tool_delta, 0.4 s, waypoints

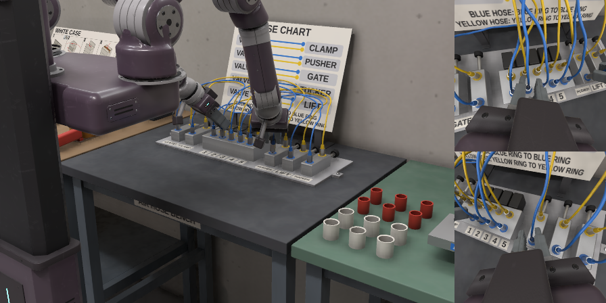R 114 534 1560, 13 73 68, 98 0 -19, 20. L -24 526 1678, 60 73 34, 49 0 -87, 20. Base. Camera 621, -1 34 94, 100 2 0

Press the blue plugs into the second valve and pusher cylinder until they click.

R501501501 L501499501 B500500500
